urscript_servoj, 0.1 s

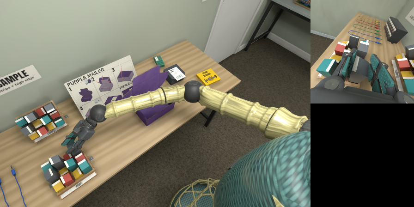R joints 69 -2 97 69 94 37 -32, 759 459 159, 2 83 -56, 100 -3 0, 39. Torso joints 742. Base. Camera 253 371 1053, 41 -38 -83, -64 -77 4
servoj([1.2075, -0.0269, 1.6870, 1.2122, 1.6344, 0.6505, -0.5511])
rq_move(166)
set_torso([0.742])
set_base([0.000, 0.000, 0.0000])

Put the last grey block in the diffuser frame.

servoj([1.2050, -0.0277, 1.6865, 1.2096, 1.6348, 0.6495, -0.5546])
rq_move(186)
set_base([0.000, 0.000, 0.0003])
